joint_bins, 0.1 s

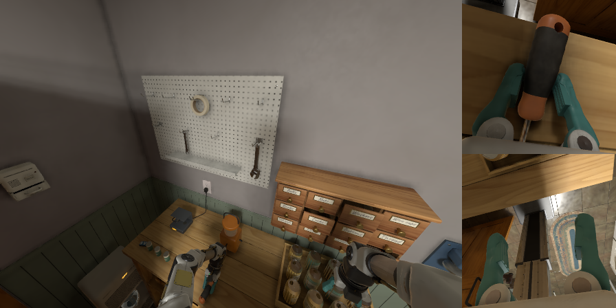R joints 2 10 2 126 -1 44 1, 385 -178 405, 0 0 -100, 0 -100 0, 72. L joints 49 121 58 49 89 -85 -172, 340 319 18, -61 2 -79, 2 100 0, 30. Torso joints 972. Camera 26 40 1024, 80 38 -46, 43 -91 0

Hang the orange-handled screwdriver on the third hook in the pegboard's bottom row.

128 128 128 128 128 128 128 255 128 128 128 128 128 128 128 0 128
